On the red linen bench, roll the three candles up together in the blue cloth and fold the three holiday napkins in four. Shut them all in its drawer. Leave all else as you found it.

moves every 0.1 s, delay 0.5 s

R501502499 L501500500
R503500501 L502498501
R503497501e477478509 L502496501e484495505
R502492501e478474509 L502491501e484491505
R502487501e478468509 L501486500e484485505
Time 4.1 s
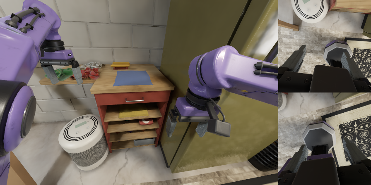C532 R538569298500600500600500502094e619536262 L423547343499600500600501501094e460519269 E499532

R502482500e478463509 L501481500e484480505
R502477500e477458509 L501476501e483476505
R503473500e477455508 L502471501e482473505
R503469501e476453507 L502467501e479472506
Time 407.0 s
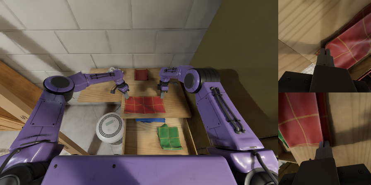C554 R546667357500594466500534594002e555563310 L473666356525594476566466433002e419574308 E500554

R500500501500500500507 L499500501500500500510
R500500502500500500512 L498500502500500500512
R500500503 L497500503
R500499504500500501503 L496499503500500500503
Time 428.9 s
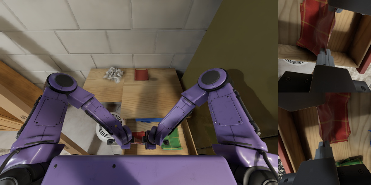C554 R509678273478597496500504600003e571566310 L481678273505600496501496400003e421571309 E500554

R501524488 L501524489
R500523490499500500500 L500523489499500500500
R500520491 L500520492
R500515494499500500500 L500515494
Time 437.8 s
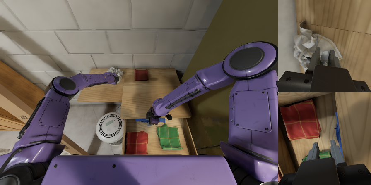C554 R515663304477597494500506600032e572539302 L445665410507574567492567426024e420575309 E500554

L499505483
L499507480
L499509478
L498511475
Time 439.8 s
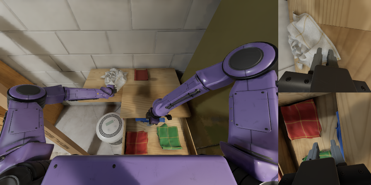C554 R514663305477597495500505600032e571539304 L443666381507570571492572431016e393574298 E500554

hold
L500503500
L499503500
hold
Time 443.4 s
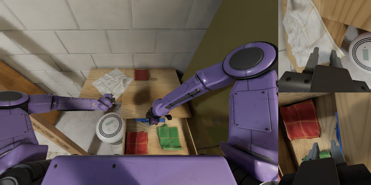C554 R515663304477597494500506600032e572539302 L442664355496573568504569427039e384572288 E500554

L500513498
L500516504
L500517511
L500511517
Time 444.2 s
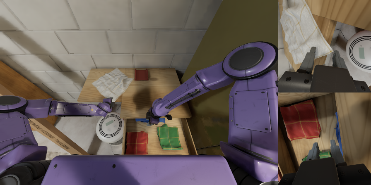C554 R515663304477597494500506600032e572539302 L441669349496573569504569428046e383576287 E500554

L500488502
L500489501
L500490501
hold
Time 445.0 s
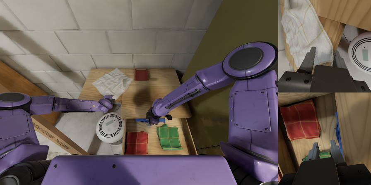C554 R515663304477597494500506600032e572539302 L441666355496573569504569427046e385574288 E500554

L501501497501500500482
L501501497
L501502498500500500494
L501502498
L501503498500500500494
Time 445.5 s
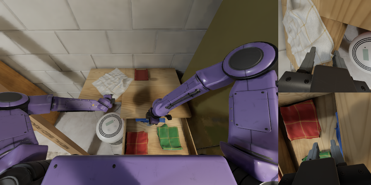C554 R515663304477597494500506600032e572539302 L441665356496573569504569428046e384573288 E500554

L500503498
L500503498500500500494
L500503498
L500503497500500500497
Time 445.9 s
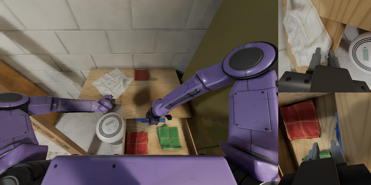C554 R515663304477597494500506600032e572539302 L442666355496572569504569428022e384574288 E500554

L500503497
L500503497500500500495
L500503498
L501502498
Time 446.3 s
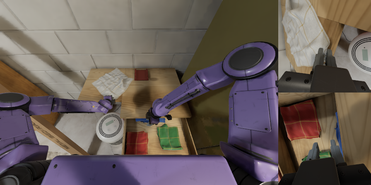C554 R515663304477597494500506600032e572539302 L442667354496572569504569428010e384574288 E500554

hold
hold
hold
hold
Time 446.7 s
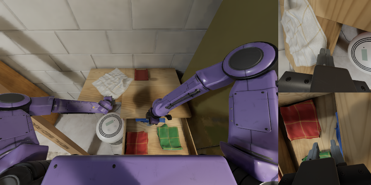C554 R515663304477597494500506600032e572539302 L442668353496572569504569428002e384575288 E500554

hold
L499495500
L498489500499500500500
L497481501498501500500
L497476502
L497472502497501500500
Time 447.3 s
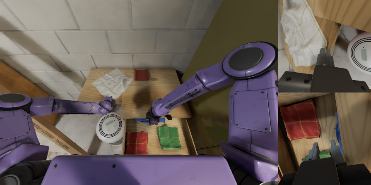C554 R515663304477597494500506600032e572539302 L442668353496572569504569428002e385575288 E500554

L497470502497501500500e492485489
L497467502496501500500e492484488
L497466502496501500500
L497463502496501500500
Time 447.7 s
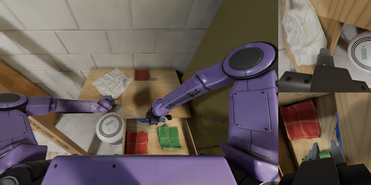C554 R515663304477597494500506600032e572539302 L441663353497573568503568427002e383572286 E500554

L498461502496501500500
L498456502495501500500
L498453502495501500500
L498449502494501500500e495480485
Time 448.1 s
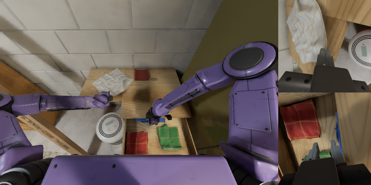C554 R515663304477597494500506600032e572539302 L440652354498576565503565424002e380566282 E500554

L499447502494501500500e497481487
L499446503493501500500e498482489
L499445503493501500500e500482491
L499447503493501500500
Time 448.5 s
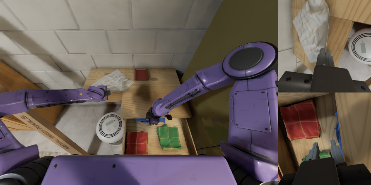C554 R515663304477597494500506600032e572539302 L439638354499579561502561421002e377559277 E500554

L500448502493501500500
L502450503493501500500
L504451503493500501500
L508451503492500501500
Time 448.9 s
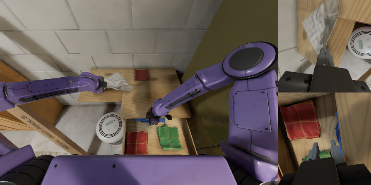C554 R515663304477597494500506600032e572539302 L439622355499583556501556417002e376554274 E500554

L512450502492500500500e517476508
L516450502492500500500e520476509
L518452502492500500500e523476511
L520454503492500500500
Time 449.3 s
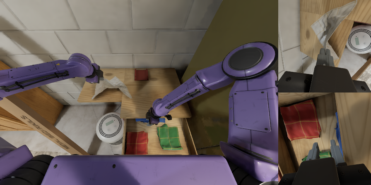C554 R515663304477597494500506600032e572539302 L439605356500587550500550413002e377548272 E500554

L521458503493500500500
L522463503493500500500
L523469503494500500500
L524474504495500500500
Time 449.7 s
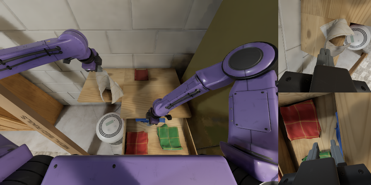C554 R515663304477597494500506600032e572539302 L443588357500591542500542409002e383540274 E500554

L526477505495500500500
L530480506495500500500
L533482507495500500500e534491516
L536484508496500500500e536493517
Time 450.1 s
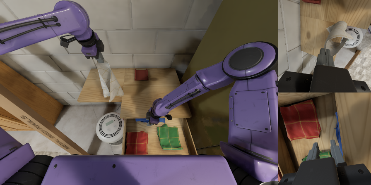C554 R515663304477597494500506600032e572539302 L449574358500594533500533406002e392531278 E500554

L537486508496500500500
L535488508497500500500
L532489507497500500500
L527491505
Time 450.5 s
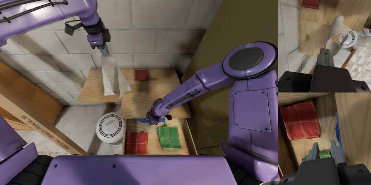C554 R515663304477597494500506600032e572539302 L459567360500596527500527404002e402525282 E500554

L521493504498500499500
L513496502
hold
hold
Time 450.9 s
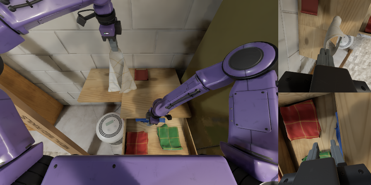C554 R515663304477597494500506600032e572539302 L470562362499597523500523403002e415523287 E500554

L500499500
hold
hold
hold
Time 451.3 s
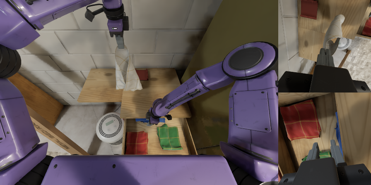C554 R515663304477597494500506600032e571539302 L477560364500598521500521402002e423523290 E500554

hold
hold
hold
hold
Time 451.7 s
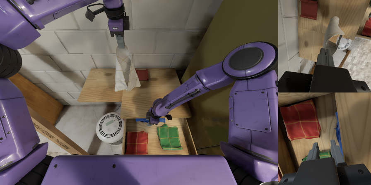C554 R515663304477597494500506600032e572539302 L477559364500598521500521402002e424523290 E500554

hold
hold
hold
hold
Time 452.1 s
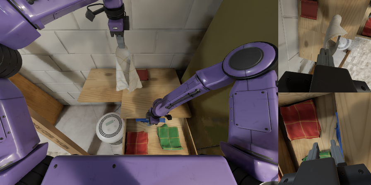C554 R515663304477597494500506600032e572539302 L477559364500598521500521402002e424523290 E500554

hold
hold
hold
hold
